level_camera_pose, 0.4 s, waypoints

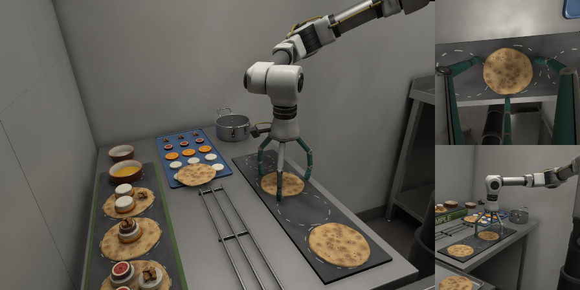R 152 479 687, 0 100 0, 30 0 96, 138, tips 0 -75 199, 65 37 200, -66 38 199. Base. Camera 499, -3 45 89, 100 7 0
R538620422500600500530500596138t500500500i500500500m500500500 B500500500

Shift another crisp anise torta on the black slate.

R538620422500600500530500596124t500509500i493496500m509495500
